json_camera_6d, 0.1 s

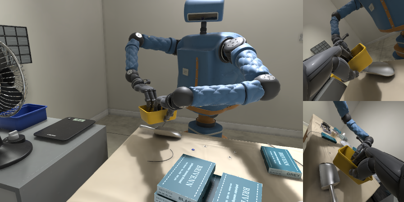R 6 32 974, 23 97 -10, 48 -20 -86, 0, tips 17 38 123, 24 54 124, 6 53 123, -13 51 120. L 54 65 890, -16 76 63, 35 64 -68, 15, tips 17 -30 123, 25 -61 124, 6 -61 124, -14 -60 120. Camera 443, 1 -96 -28
{"right": {"position": [0.006, 0.032, 0.974], "rotation": [0.848, -0.148, 0.509, 0.478, -0.201, -0.855], "gripper": 0.000, "thumb": [0.017, 0.038, 0.123], "index": [0.024, 0.054, 0.124], "middle": [0.006, 0.053, 0.123], "ring": [-0.013, 0.051, 0.120]}, "left": {"position": [0.054, 0.065, 0.890], "rotation": [0.924, -0.106, 0.367, 0.346, 0.642, -0.684], "gripper": 0.015, "thumb": [0.017, -0.030, 0.123], "index": [0.025, -0.061, 0.124], "middle": [0.006, -0.061, 0.124], "ring": [-0.014, -0.060, 0.120]}}

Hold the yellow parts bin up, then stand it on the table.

{"right": {"position": [0.006, 0.031, 0.974], "rotation": [0.849, -0.146, 0.507, 0.476, -0.203, -0.856], "gripper": 0.000, "thumb": [0.019, 0.055, 0.117], "index": [0.023, 0.044, 0.120], "middle": [0.006, 0.050, 0.122], "ring": [-0.013, 0.049, 0.119]}, "left": {"position": [0.054, 0.065, 0.889], "rotation": [0.924, -0.106, 0.367, 0.346, 0.642, -0.684], "gripper": 0.019, "thumb": [0.017, -0.029, 0.124], "index": [0.025, -0.065, 0.125], "middle": [0.006, -0.065, 0.124], "ring": [-0.014, -0.065, 0.121]}}
